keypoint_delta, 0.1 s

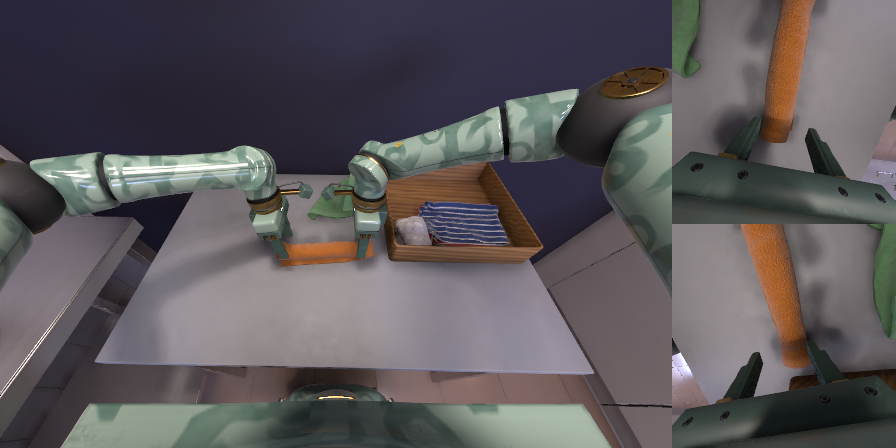R 60 469 308, -4 99 -15, 1 15 99, 62. L -125 469 306, 15 98 -14, 0 -15 -99, 62. Base. Head 0 52. Camera 1338, 0 79 62, 100 0 0

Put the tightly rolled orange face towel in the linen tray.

R502503511501493489499501487 L500503511501492487499502485 B500500500 E501500
